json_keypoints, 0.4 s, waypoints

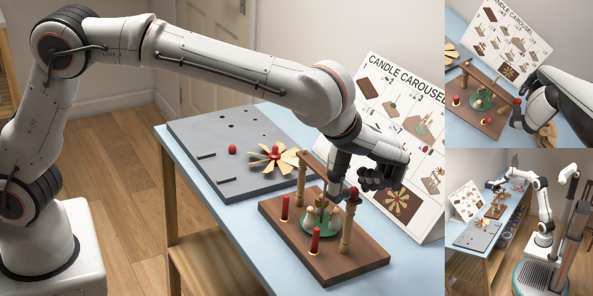R 652 -274 987, 0 -1 -100, 98 18 0, 16, tips 24 40 155, 24 93 157, 9 62 104, -14 56 93, -31 56 84. Base. Camera 129 -967 1609, 29 80 -53, 94 -34 0
{"arm": {"points": [651.2, -273.5, 1106.8, 633.8, -277.5, 986.7, 669.2, -271.0, 986.8], "thumb": [24.2, 40.4, 154.8], "index": [24.2, 93.3, 157.1], "middle": [8.8, 62.1, 104.3], "ring": [-14.2, 56.3, 92.5], "little": [-30.9, 55.9, 83.7]}, "base": [0.0, 0.0, 0.000]}

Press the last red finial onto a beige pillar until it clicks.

{"arm": {"points": [651.8, -272.6, 1134.3, 633.2, -276.2, 1014.4, 669.9, -269.2, 1014.3], "thumb": [24.2, 40.0, 154.8], "index": [24.1, 93.0, 157.0], "middle": [8.7, 62.3, 105.1], "ring": [-14.2, 57.2, 94.1], "little": [-30.5, 55.7, 84.0]}, "base": [-0.1, -0.1, 0.000]}
